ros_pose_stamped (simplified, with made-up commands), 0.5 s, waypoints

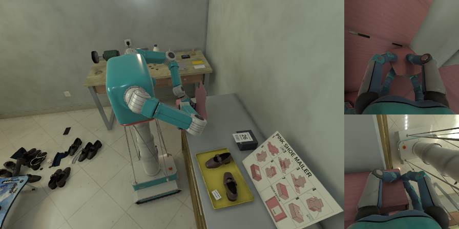R 288 -104 859, -14 4 -99, -57 82 11, 7, tips 0 -13 118, 6 0 115, 0 7 116, -11 0 117. L 431 73 882, 45 -8 -89, 44 88 15, 29, tips 0 21 123, 21 0 123, 0 -21 123, -21 0 123. Base. Camera 53 -998 1842, 14 73 -67, 97 -25 -6
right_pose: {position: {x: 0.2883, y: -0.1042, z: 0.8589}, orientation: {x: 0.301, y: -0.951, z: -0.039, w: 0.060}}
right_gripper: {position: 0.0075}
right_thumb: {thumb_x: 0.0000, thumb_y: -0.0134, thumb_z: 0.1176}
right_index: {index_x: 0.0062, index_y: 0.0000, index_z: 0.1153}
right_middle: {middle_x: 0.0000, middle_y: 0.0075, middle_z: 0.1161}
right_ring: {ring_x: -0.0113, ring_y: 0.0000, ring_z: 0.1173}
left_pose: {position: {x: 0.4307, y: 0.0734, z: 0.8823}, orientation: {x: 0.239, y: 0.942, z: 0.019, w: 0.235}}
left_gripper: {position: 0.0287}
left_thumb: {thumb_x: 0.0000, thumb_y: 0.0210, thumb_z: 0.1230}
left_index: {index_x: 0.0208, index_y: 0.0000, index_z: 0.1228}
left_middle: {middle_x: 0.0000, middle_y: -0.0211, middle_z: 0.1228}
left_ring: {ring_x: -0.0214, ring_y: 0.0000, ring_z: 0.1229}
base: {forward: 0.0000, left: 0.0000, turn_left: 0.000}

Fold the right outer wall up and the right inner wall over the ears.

right_pose: {position: {x: 0.2885, y: -0.1042, z: 0.8556}, orientation: {x: 0.304, y: -0.950, z: -0.039, w: 0.061}}
right_gripper: {position: 0.0004}
right_thumb: {thumb_x: 0.0010, thumb_y: 0.0095, thumb_z: 0.0988}
right_index: {index_x: -0.0178, index_y: -0.0040, index_z: 0.0933}
right_middle: {middle_x: 0.0030, middle_y: -0.0105, middle_z: 0.1032}
right_ring: {ring_x: 0.0157, ring_y: -0.0040, ring_z: 0.0954}
left_pose: {position: {x: 0.4240, y: 0.0745, z: 0.8960}, orientation: {x: 0.239, y: 0.942, z: 0.019, w: 0.235}}
left_gripper: {position: 0.0558}
left_thumb: {thumb_x: 0.0000, thumb_y: 0.0392, thumb_z: 0.1230}
left_index: {index_x: 0.0388, index_y: 0.0000, index_z: 0.1228}
left_middle: {middle_x: 0.0000, middle_y: -0.0384, middle_z: 0.1227}
left_ring: {ring_x: -0.0387, ring_y: 0.0000, ring_z: 0.1229}
base: {forward: 0.0001, left: 0.0000, turn_left: 0.000}
